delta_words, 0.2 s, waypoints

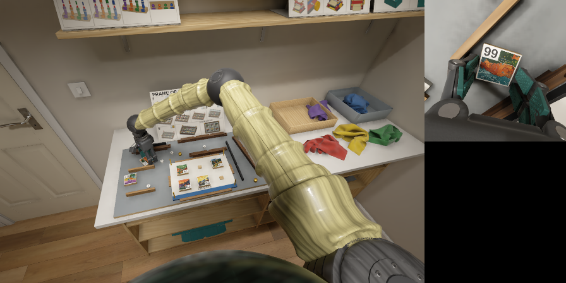R -343 765 662, 0 100 0, -71 0 70, 67. Base. Head -24 44. Camera 1651, 0 70 72, 100 0 0

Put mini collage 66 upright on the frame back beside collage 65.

R right 1 down 2 tipaway 0 E501500
